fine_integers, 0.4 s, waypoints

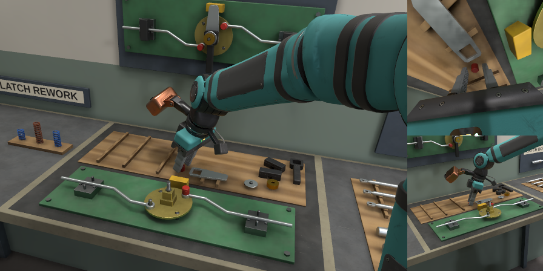R 549 389 21, 13 32 -94, -93 36 0, 33. Camera -165 187 480, 87 18 -45, 23 -97 5
54915,38879,2143,-16039,23411,2823,3282

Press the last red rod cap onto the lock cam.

54955,38886,1883,-16034,23399,2824,0
